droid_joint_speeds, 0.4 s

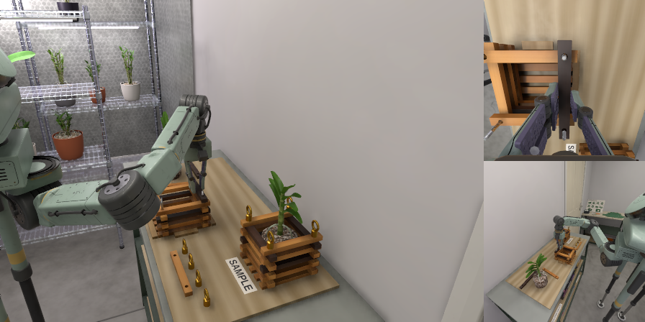R joints 58 106 -68 109 113 -104 -33, 649 -2 948, 0 0 -100, 100 -1 0, 17. Torso joints 557. Base. Camera 396 -921 1454, 37 84 -41, 92 -39 2

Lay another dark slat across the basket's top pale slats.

[0.01, 0.01, -0.04, 0.02, 0.00, 0.04, -0.01, 0.92, -0.001, 0.000, 0.000, 0.000]
